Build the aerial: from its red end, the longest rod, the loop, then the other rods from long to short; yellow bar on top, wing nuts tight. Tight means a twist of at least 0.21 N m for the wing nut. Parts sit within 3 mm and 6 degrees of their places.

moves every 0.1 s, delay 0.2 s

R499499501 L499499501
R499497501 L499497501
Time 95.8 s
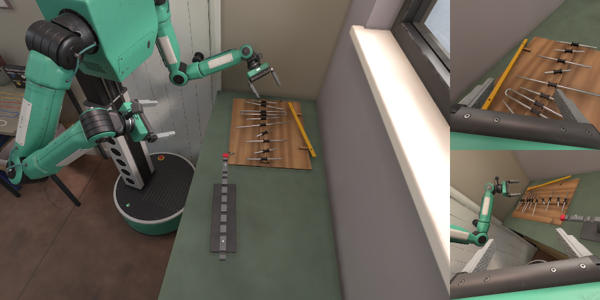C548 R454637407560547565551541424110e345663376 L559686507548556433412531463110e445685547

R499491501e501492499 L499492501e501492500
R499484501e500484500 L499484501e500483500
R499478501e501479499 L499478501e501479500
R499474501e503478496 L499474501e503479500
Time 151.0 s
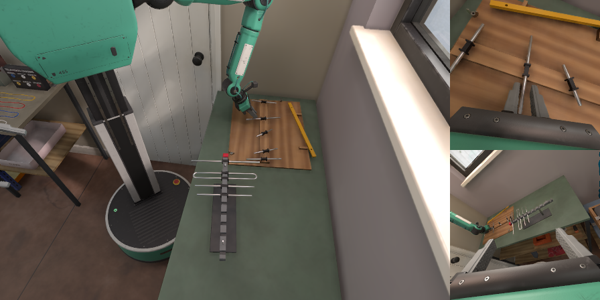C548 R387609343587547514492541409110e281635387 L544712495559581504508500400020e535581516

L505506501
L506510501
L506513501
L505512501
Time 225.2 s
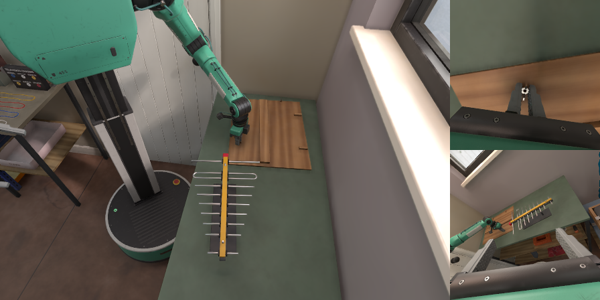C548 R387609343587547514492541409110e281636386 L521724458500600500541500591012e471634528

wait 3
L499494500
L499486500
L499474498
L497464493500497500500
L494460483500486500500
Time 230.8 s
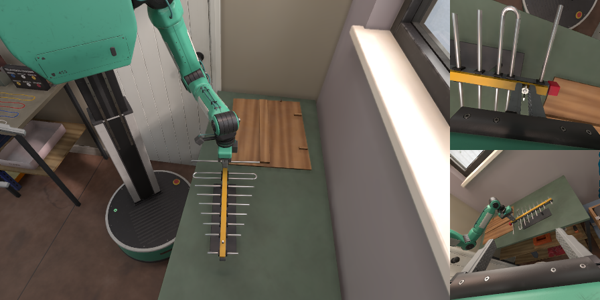C548 R387609343587547514492541409110e281635386 L504694402500600500503500600012e471654488

L499500500500554500500
L499500499500552500500
L499500499500553499500
L499500499500553500500
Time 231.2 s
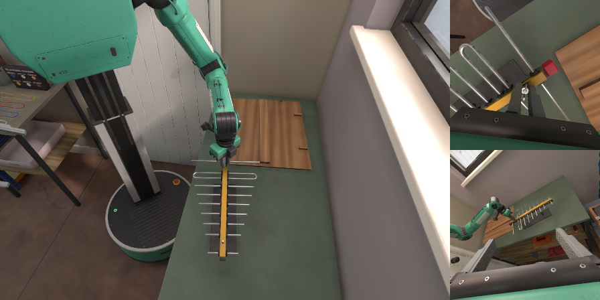C548 R387609343587547514492541409110e281635387 L504694402500600500580500559012e491646494

L499500499500552500500
L498500500500553500500
L498500500500553500500
L498500500500553500500
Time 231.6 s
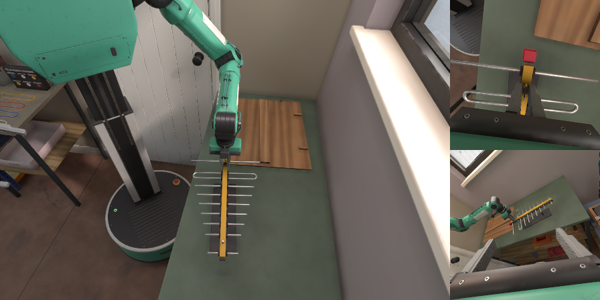C548 R387609343587547514492541409110e281635387 L504694402500600501599500483012e508636495

L498500500500553500500
L498500500500552500500e518485494
L498501500500552500500
L497501500500553500500
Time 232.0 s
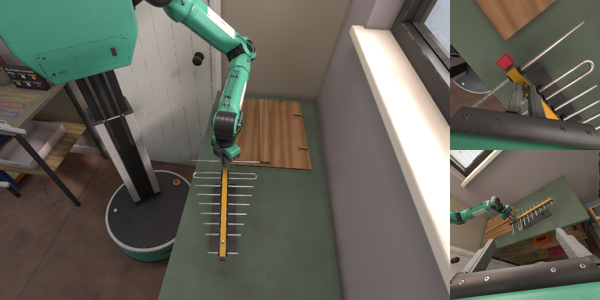C548 R387609343587547514492541409110e281635387 L504694402500600501564501423012e520626492

L497501500500553500500
L497501500500553500500
L497501501500552500500
L497501501500553500500
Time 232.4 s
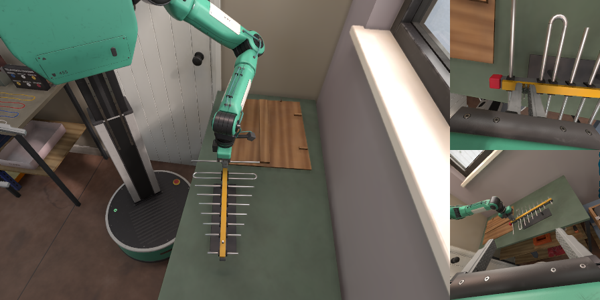C548 R387609343587547514492541409110e281636387 L505694402501600501479501402012e527619490

L497501501500553500500
L497501501500553501500
L497501501500553501500
L497501501500549500500
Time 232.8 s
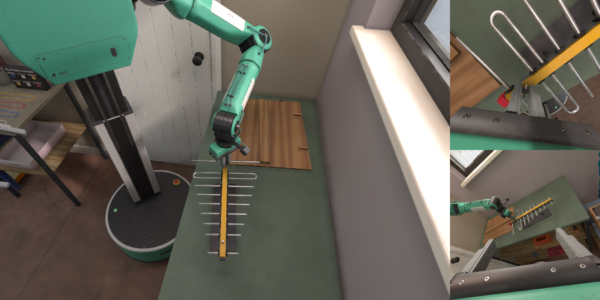C548 R387609343587547514492541409110e281636387 L504694402501600500415501447012e533613486

L498501501500530500500
L498501501500511500500
hold
hold
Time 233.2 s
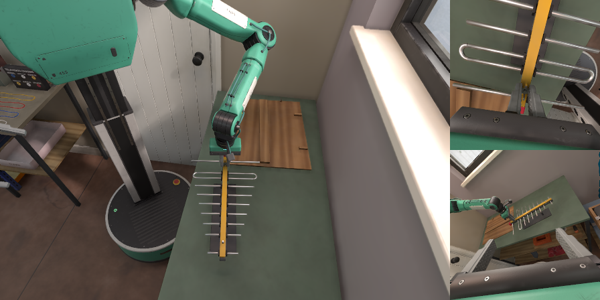C548 R387609343587547514492541409110e281636387 L504694402500600500400500501012e536609484

L498501502500499500529
hold
hold
hold
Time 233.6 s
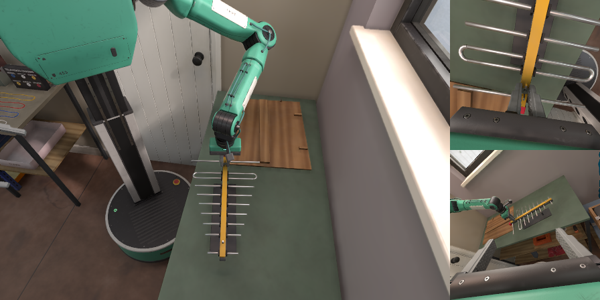C548 R387609343587547514492541409110e281636387 L504695402500600500400500502023e536608484

L500498499500499500500
L501496500500494500500
L502495500500487500500e497503503
L501496501500471500500
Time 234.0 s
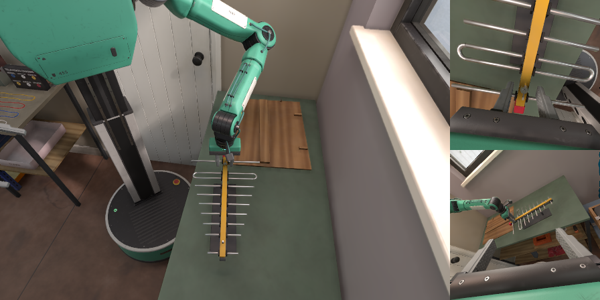C548 R387609343587547514492541409110e281636387 L504694402500600500400500500041e536609484

L499498501500455500500
L499499501500449500500
L499500501500448500500
L499500501500448500500
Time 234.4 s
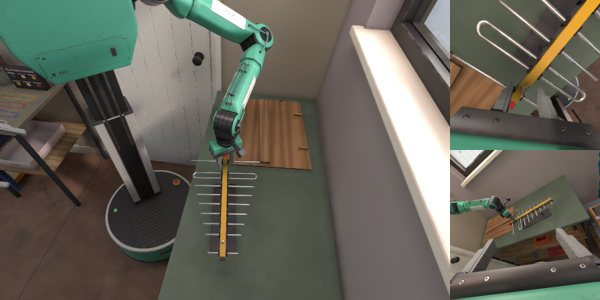C548 R387609343587547514492541409110e281635387 L504693402500600500413500451041e534611486

L499500501500447500500
L500499500500447500500
L500499501500448500500e485517506
L499500501500448500500
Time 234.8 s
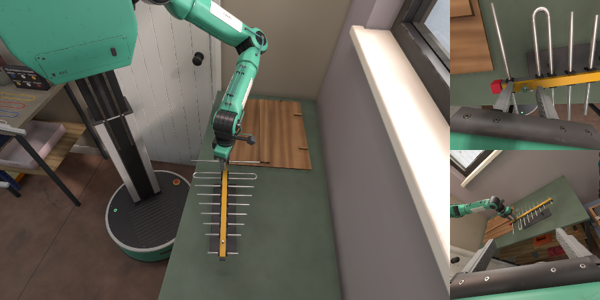C548 R387609343587547514492541409110e281635387 L504693402500600500475500403041e530616489

L499500501500448500500
L499499500500448500500
L499499501500448499500
L499500501500448500500
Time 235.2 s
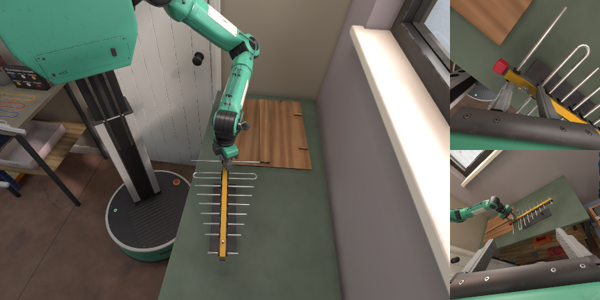C548 R387609343587547514492541409110e281636387 L504693402500600500552500414041e523623492

L499500501500448500500e474522503
L500499501500448500500
L500499501500448500500
L499500500500448500500
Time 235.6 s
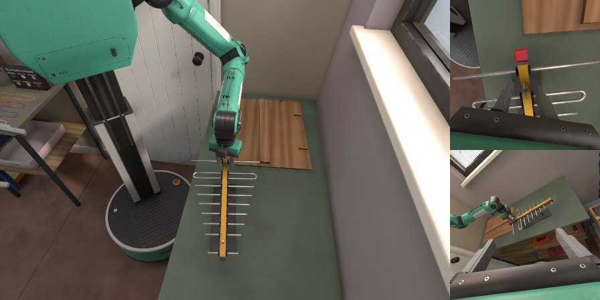C548 R387609343587547514492541409110e281636387 L504693402500600500597500477041e514631495

L499500500500447500500
L500499501500448500500
L500499501500448500500e458523493
L499500500500448499500
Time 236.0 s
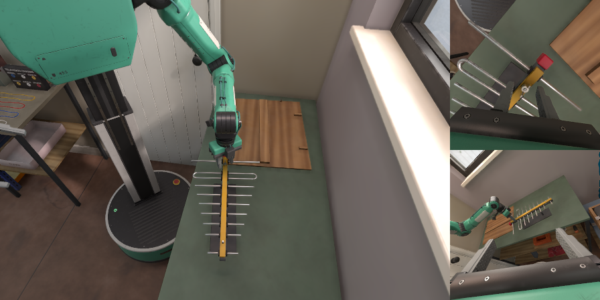C548 R387609343587547514492541409110e281636386 L504693402499600500584500554041e500641495

L499500501500448499500
L500499501500448500500
L500499501500448500500
L500500500500448500500
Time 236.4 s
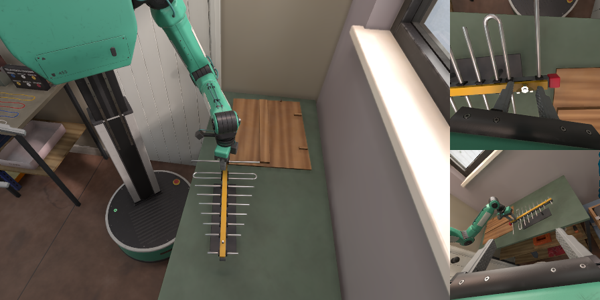C548 R387609343587547514492541409110e281635387 L504694402500600500519500598041e481651491

L500500500500448499500
L500499501500448499500e458508474
L500499501500452499500
L500500501500471500500
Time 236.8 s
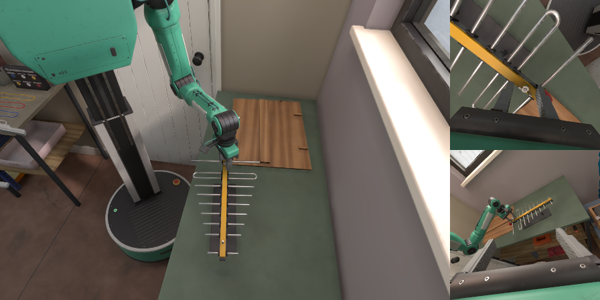C548 R387609343587547514492541409110e281635387 L504694402500600500443500582041e460657482

L500500501500490500500
hold
hold
L501500501
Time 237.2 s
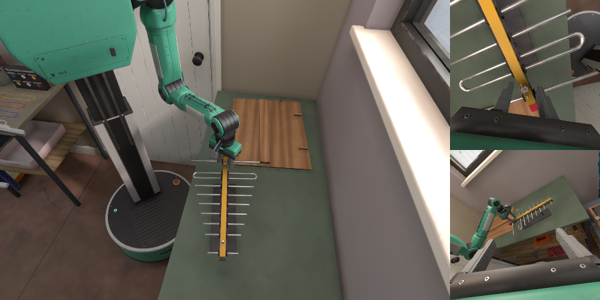C548 R387609342587547514492541409110e281635387 L504694402500600501417499556041e449658475

L500502501500501500460
hold
hold
hold
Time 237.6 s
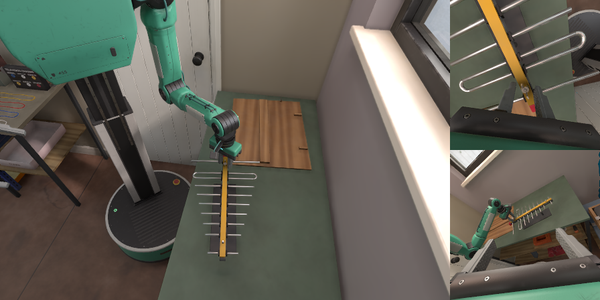C548 R387609343587547514492541409110e281635387 L504694402500600501418499557022e449658475

L500499501499503500500
L500499501499523500500
L500499501500544500500e538495527
L500499501500553500500
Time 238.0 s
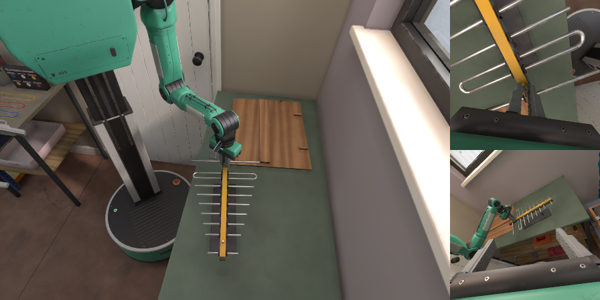C548 R387609343587547514492541409110e281635387 L504694402500600500419500558011e450658475

L500499501500554500500
L500499501500554500500
L500499501500554500500
L500499501500554500500
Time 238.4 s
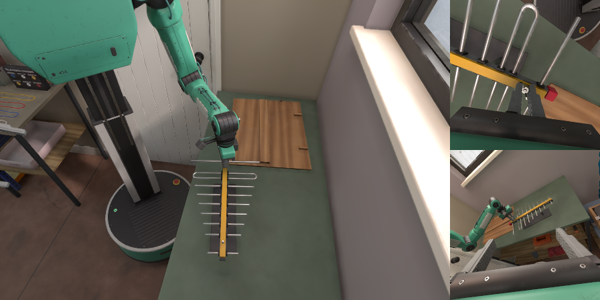C548 R387609343587547514492541409110e281635387 L504694402500600500489500599011e468655486

L500499501500555500500
L500499501500554500500
L500499501500554500500
L500499501500554500500
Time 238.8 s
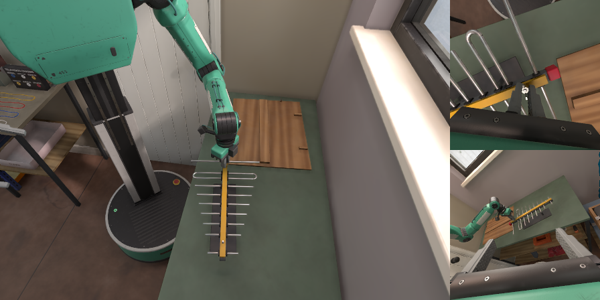C548 R387609343587547514492541409110e281635387 L504694402500600500566500575011e488647493

L500499501500554500500
L500499501500555500500
L500499501500554500500
L500499501500554500500
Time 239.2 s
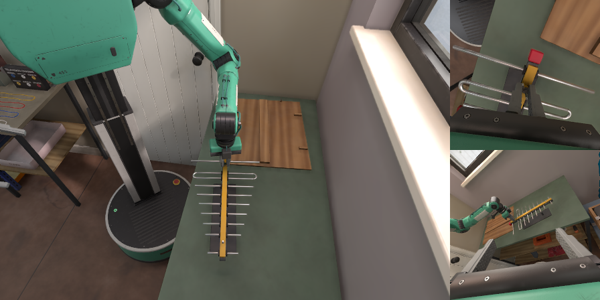C548 R387609343587547514492541409110e281635387 L504694402500600500600500502011e506637495

L500499501500554500500
L500499501500554500500
L500499501500555500500
L500499501500554500500
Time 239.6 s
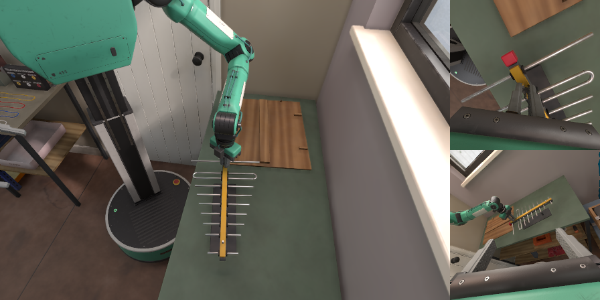C548 R387609343587547514492541409110e281635387 L504694402500600501569501428011e519627493

L501499501500555500500
L501499501500554500500
L501499501500554500500
L501499501500555500500e510489494
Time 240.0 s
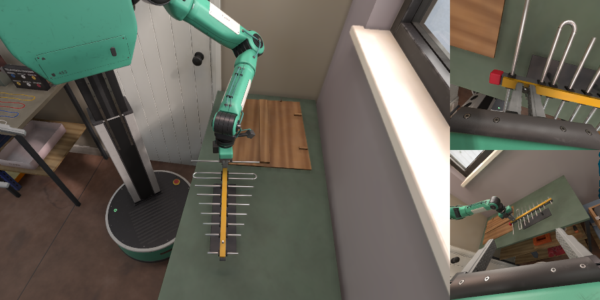C548 R387609343587547514492541409110e281635387 L504694402500600501493501400011e527619490

L501499501499555500500
L501499501499554500500
L501499501500554500500
L501499501500554500500
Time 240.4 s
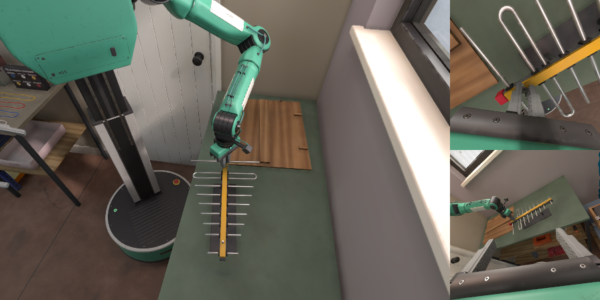C548 R387609343587547514492541409110e281635387 L504694402500600501422500438011e532613487

L501499501499551500500
L501499501499532500500
L501499501500511500530
hold
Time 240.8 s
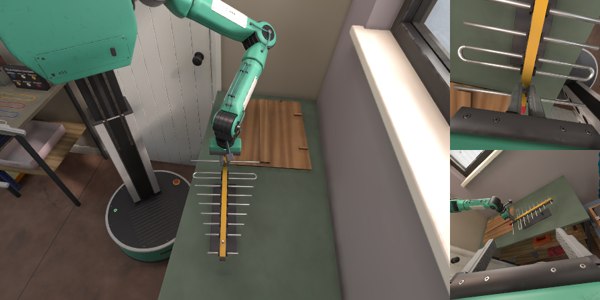C548 R387609343587547514492541409110e281635387 L504694402500600500400500509011e536608484

hold
hold
L499499499500498500500
L499497500500494499500
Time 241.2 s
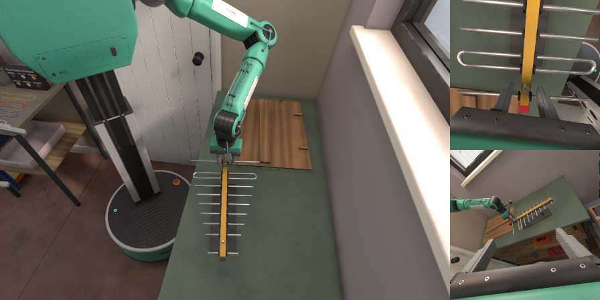C548 R387609343587547514492541409110e281635387 L505694402500600501401500513041e536608484

L499495500500487499500
L499496501500471500500
L499498501500456500500
L499499501500449500500
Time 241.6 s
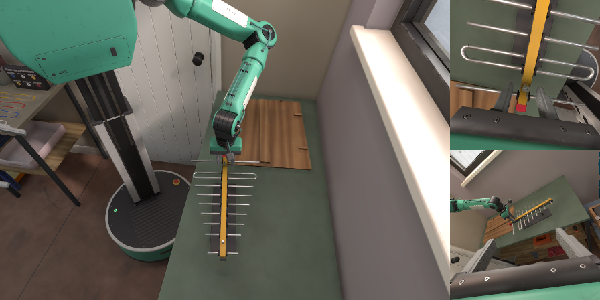C548 R387609343587547514492541409110e281635387 L505693402500600501400500497041e536608484

L499500500500447500500
L500500500500447499500
L500499501500448499500e488515507
L499499501500448500500
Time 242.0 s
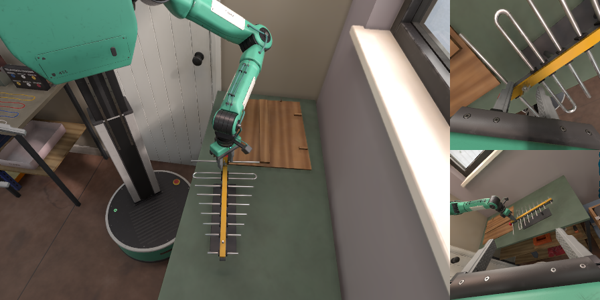C548 R387609343587547514492541409110e281635387 L505693402500600501430500428041e533612486

L499500501500448500500
L499500501500448499500
L499500501500448500500
L499499501500448500500
